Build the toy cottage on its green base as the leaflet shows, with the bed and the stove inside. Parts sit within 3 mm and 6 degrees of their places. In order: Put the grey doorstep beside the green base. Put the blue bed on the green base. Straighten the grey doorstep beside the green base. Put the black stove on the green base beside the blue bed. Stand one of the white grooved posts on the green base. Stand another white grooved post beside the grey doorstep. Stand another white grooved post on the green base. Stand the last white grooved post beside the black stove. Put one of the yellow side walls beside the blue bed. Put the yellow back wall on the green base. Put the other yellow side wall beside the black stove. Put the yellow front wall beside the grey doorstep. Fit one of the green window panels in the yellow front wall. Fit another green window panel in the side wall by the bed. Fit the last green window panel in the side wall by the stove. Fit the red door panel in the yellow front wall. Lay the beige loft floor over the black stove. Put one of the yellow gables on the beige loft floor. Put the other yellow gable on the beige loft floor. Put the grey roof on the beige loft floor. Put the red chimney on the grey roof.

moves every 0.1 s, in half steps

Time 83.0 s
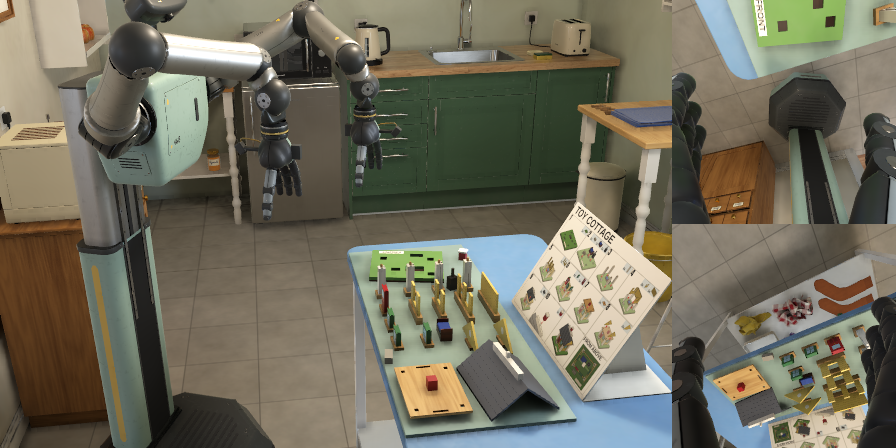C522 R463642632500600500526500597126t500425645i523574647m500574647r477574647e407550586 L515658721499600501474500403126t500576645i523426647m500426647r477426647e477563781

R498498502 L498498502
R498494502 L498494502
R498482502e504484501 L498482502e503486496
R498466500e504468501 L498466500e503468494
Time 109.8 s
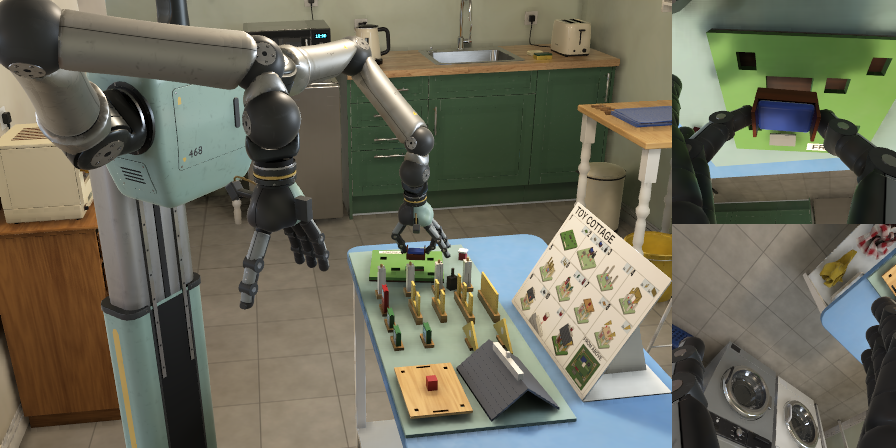C522 R476617489500600501557500582126t500425645i523574647m500574647r477574647e403529482 L547706700504599516401502514044t500533645i523417643m500471646r477417643e507579722

L495540517500490500500
L495526505
L496510499
hold
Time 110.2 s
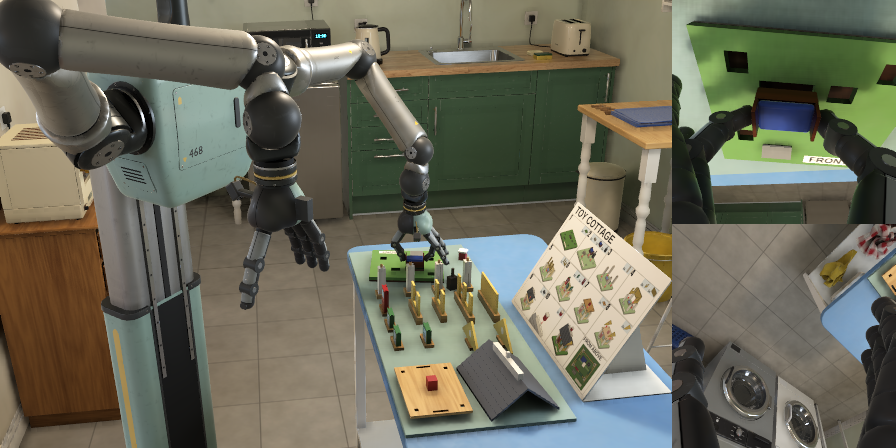C522 R476617489500600501557500582126t500425645i523574647m500574647r477574647e403529482 L547712701503599516401502511044t500533645i523417643m500471646r477417643e510581720

hold
hold
hold
L498502502
L498506502498500500500
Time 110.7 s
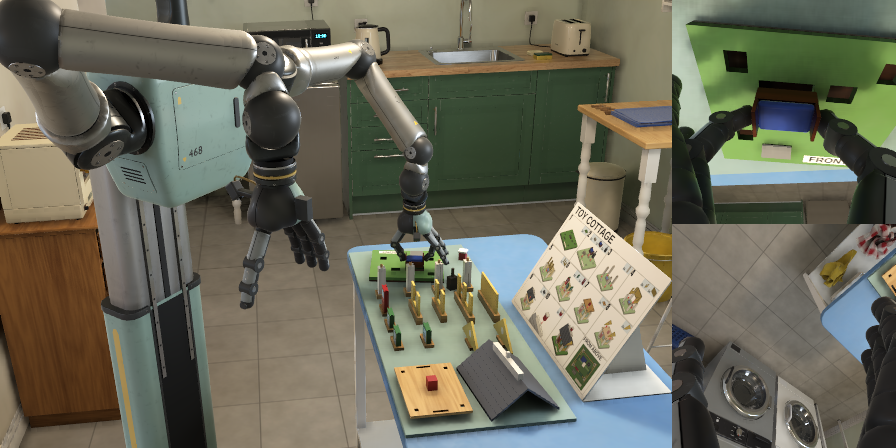C522 R476617489500600501557500582126t500425645i523574647m500574647r477574647e403528482 L547712701504599516401502511044t500533645i523417643m500471646r477417643e510581720

L498506500
L498506500498500500500
L498506500
L498506500
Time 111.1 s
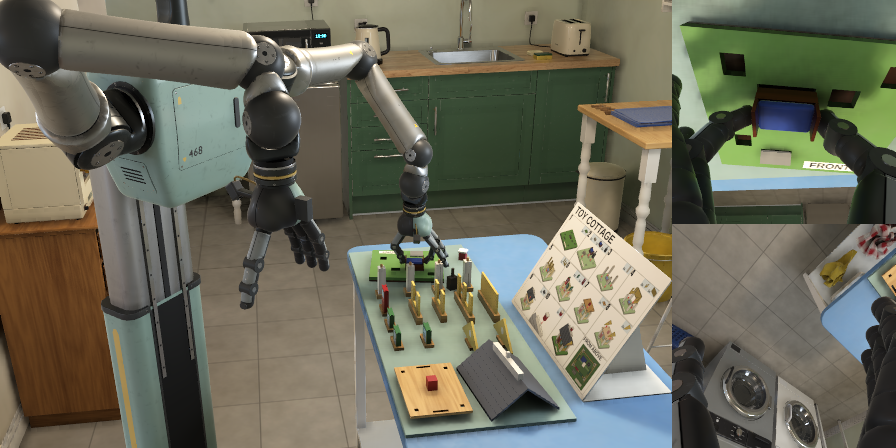C522 R476617489500600501557500582126t500425645i523574647m500574647r477574647e403529482 L547714702503599515401502511044t500533645i523417643m500471646r477417643e510582720

L498506498
L498506500
L498506500
L496506499
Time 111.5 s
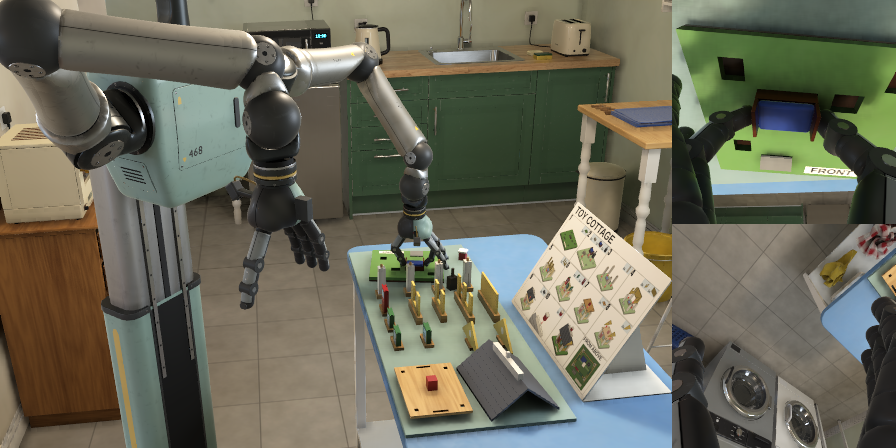C522 R476617489500600501557500582126t500425645i523574647m500574647r477574647e403529482 L547715701503599515401502511044t500533645i523417643m500471646r477417643e511583719

L496504499
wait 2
Lt500493499i500501500m500510498
L498500500t500501500i500499500m500501500
Li500499500m500499500
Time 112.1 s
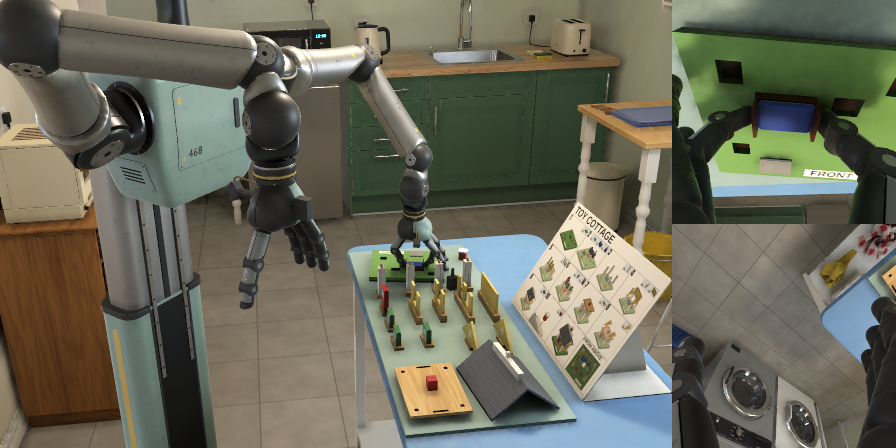C522 R476617489500600501557500582126t500425645i523574647m500574647r477574647e403528482 L547716701503599515401502511046t500534645i523417643m500470646r477417643e512583719

L498498500t500501500
L498496500t500501500i500501500m500499500
L498492500t500501500
L498484500t500505500i500499499m500495500r500499499
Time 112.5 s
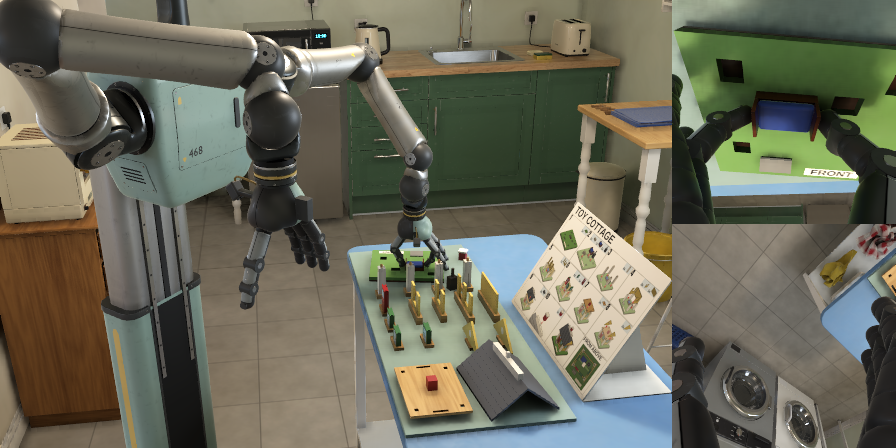C522 R476617489500600501557500582126t500425645i523574647m500574647r477574647e403529482 L547716701503599515401502511049t500535645i523418644m500468646r477417643e512583719

L498474500t500506500i500489493m500494500r500490494
L498460502t500504500i500487492r500487492
L497452504496500501500t500501500i500487491r500487491
L499464518486500502500i500490492r500491493
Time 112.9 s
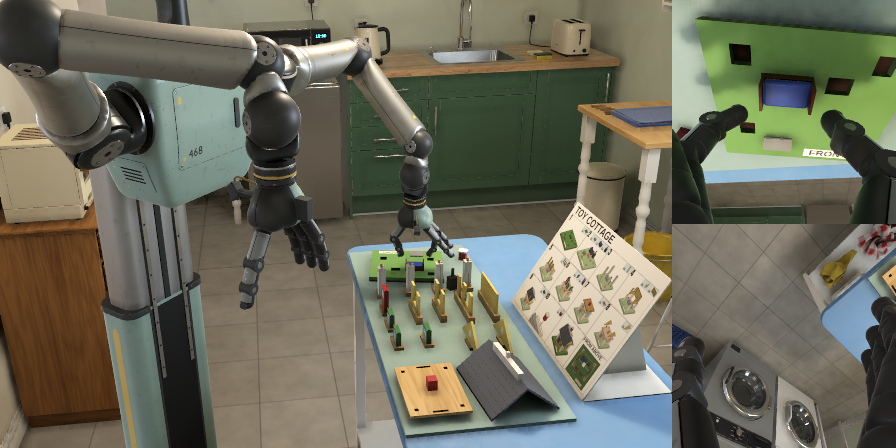C522 R476617489500600501557500582126t500425645i523574647m500574647r477574647e403528482 L547707702503599512401502511058t500539645i523404635m500463646r477405636e507579722

Re504500499 L503480535475500502500i500495496r500493494e460484524
L504492551463500502500i500496497r500494495e460490522
L509498560455500503500r500496496
L506504566453500503500i500496496r500497498
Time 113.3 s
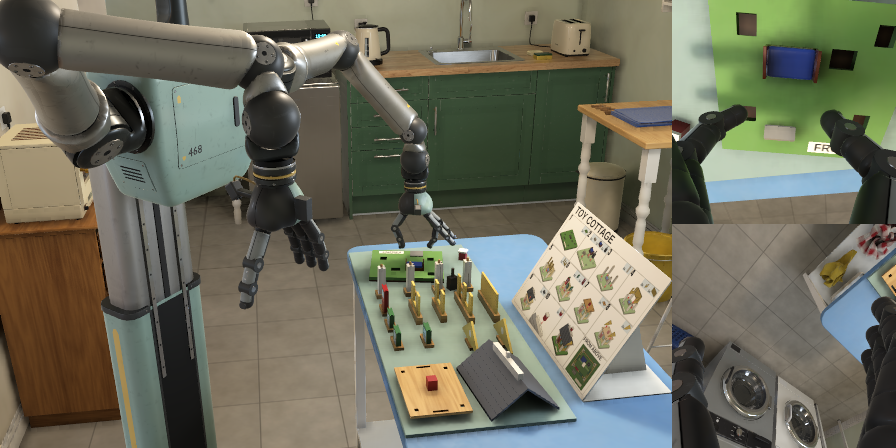C522 R476617489500600500557500582126t500425645i523574647m500574647r477574647e403528482 L549707713501599484401502510058t500539645i523401633m500463646r477399630e500576727

L506508562453500503500i500496496
L508512550461500502500
L506514537469500501500
L501516522482500501500
